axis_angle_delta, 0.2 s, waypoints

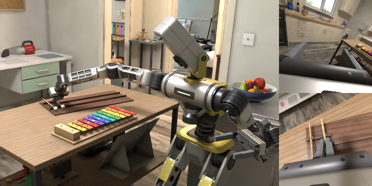R 326 -814 874, -9 -68 -73, -99 12 0, 6. L 278 340 997, 91 -42 -7, -41 -91 8, 110. Base. Camera 1208 861 1492, -66 -69 -29, -73 68 4

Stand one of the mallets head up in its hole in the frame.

right position: 0.1 0.3 2.6; rotation: 0.87 -0.50 0.00 0.5; gripper: 0.0
left position: 0.0 0.0 0.0
base: 0.0 0.0 0.0
